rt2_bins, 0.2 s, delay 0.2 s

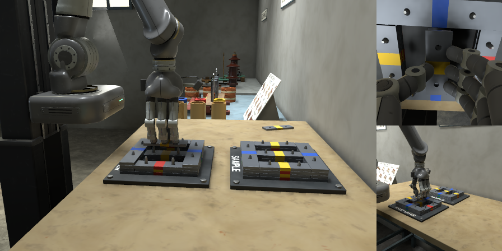R 355 -100 90, 0 0 -100, 1 -100 0, 15, tips 0 -20 176, 30 19 178, 0 19 178, -30 19 178. Base. Camera 529 -980 334, -12 96 -24, 99 12 -1

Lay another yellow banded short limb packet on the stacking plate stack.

0 128 128 118 128 128 128 253 128 128 128 128 128 128 128 128 128 128 128 128 128 128 128
